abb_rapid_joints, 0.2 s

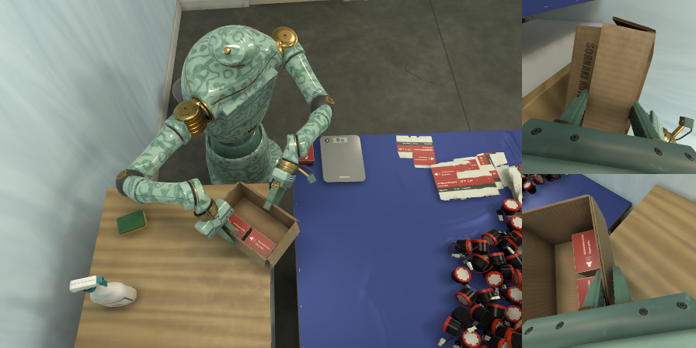R joints 116 83 -72 109 -122 97 -10, 550 -435 271, 59 7 -81, 12 -99 0, 14. L joints 92 -13 -58 73 -136 64 71, 560 -277 264, 26 -86 -44, 6 -44 89, 62. Torso joints 177. Camera 888 -550 1345, -36 27 -89, 71 70 -7
T_ROB_R: MoveAbsJ [115.5,82.7,-71.6,108.8,-121.9,97.5,-10.2], vmax, fine, tool0;
T_ROB_R: g_MoveTo 14.3;
T_ROB_L: MoveAbsJ [92.2,-12.9,-57.8,73.2,-135.8,63.6,70.8], vmax, fine, tool0;
T_ROB_L: g_MoveTo 61.9;
Set_torso [176.8];

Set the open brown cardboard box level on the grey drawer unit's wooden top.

T_ROB_R: MoveAbsJ [116.5,91.9,-70.5,112.8,-120.2,99.5,-12.4], vmax, fine, tool0;
T_ROB_R: g_MoveTo 6.3;
T_ROB_L: MoveAbsJ [94.6,-16.7,-62.0,71.7,-132.6,60.3,72.9], vmax, fine, tool0;
T_ROB_L: g_MoveTo 53.6;
